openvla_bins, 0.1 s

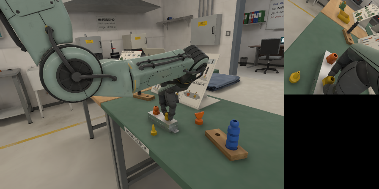R 108 82 649, 7 94 32, -36 -28 89, 8, tips 20 38 148, 21 76 150, 8 54 76, -14 52 68. Camera 1200, -8 -94 -33

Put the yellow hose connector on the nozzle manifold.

128 128 127 130 155 138 0 128 128 128 128 128 128 128 128 128 128 128 128
